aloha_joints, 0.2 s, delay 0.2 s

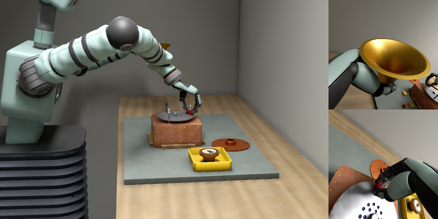R joints 123 53 -108 107 -133 81 -96, 570 -119 961, 4 3 -100, 94 -35 2, 8, tips 12 29 104, 20 49 105, 6 50 105. L joints 17 75 13 106 141 -56 50, 499 303 1078, 0 -95 -31, -100 0 0, 28, tips 13 -19 104, 20 -59 105, 6 -60 105. Torso joints 186. Base. Camera 349 -1661 1363, 8 97 -25, 100 -9 -1
[0.292, 1.309, 0.233, 1.851, 2.453, -0.985, 0.871, 0.34, 0.013, -0.019, 0.104, 0.020, -0.059, 0.105, 0.006, -0.060, 0.105, 2.147, 0.928, -1.880, 1.872, -2.324, 1.412, -1.677, 0.10, 0.012, 0.029, 0.104, 0.020, 0.049, 0.105, 0.006, 0.050, 0.105, 0.186, 0.000, 0.000, 0.000]

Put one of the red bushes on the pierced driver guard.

[0.291, 1.310, 0.234, 1.851, 2.454, -0.986, 0.872, 0.16, 0.014, -0.032, 0.101, 0.020, -0.053, 0.104, 0.005, -0.053, 0.103, 2.141, 0.929, -1.881, 1.878, -2.335, 1.404, -1.667, 0.15, 0.012, 0.027, 0.104, 0.020, 0.051, 0.105, 0.006, 0.052, 0.105, 0.186, 0.000, 0.000, 0.000]
